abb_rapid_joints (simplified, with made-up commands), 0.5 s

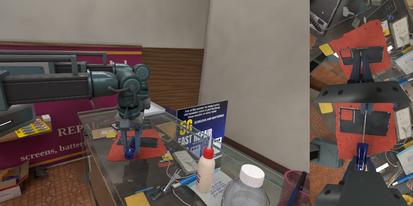R joints -39 102 144 8 -86 -59, 549 272 41, -2 15 -99, 99 14 0, 30. L joints 29 72 72 6 -92 -111, 530 408 40, 1 -11 -99, 99 13 0, 4. Torso joints 688. Camera 735 -211 378, -21 93 -31, 97 23 3
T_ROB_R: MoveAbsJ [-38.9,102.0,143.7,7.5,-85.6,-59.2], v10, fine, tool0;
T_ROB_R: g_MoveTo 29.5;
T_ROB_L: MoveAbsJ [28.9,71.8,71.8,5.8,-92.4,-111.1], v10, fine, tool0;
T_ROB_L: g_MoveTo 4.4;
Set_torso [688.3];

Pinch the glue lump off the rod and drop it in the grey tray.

T_ROB_R: MoveAbsJ [-38.7,101.4,143.1,7.3,-85.7,-59.4], v10, fine, tool0;
T_ROB_R: g_MoveTo 23.0;
T_ROB_L: MoveAbsJ [31.0,75.3,75.3,5.6,-92.2,-112.7], v50, fine, tool0;
T_ROB_L: g_MoveTo 6.0;
